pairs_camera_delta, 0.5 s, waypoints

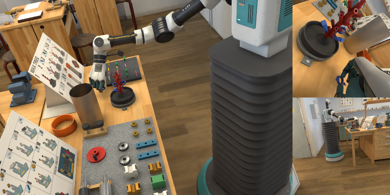R -225 -39 1401, -4 78 62, -6 62 -78, 8, tips 17 30 106, 18 62 108, 6 43 69, -10 41 62, -21 39 56. Base. Camera 1657, -16 -78 -60

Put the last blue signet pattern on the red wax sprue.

position x=+24 y=-37 z=-58 rotation rx=-10.5 ry=+25.2 rz=-10.7 grip=-2 thumb thumb_x=+0 thumb_y=+0 thumb_z=+0 index index_x=+0 index_y=-1 index_z=-1 middle middle_x=+0 middle_y=+0 middle_z=+0 ring ring_x=+0 ring_y=+0 ring_z=-1 little little_x=+0 little_y=+0 little_z=+0 | base forward=+0 left=+0 turn_left=+0.0
